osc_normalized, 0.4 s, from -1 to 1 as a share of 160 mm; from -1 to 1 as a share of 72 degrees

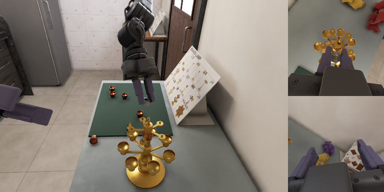R 398 -170 430, 89 42 -17, 38 -48 79, 94. L 429 133 287, 52 -37 -77, -58 -81 0, 23. Base. Camera 651 -263 597, -42 72 -55, 85 52 3

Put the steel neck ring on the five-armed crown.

[0.000, 0.000, 0.000, 0.000, 0.000, 0.000, -1.00, 0.185, -0.209, 0.092, 0.000, 0.000, 0.000, 0.72, 0.000, 0.000, 0.000]
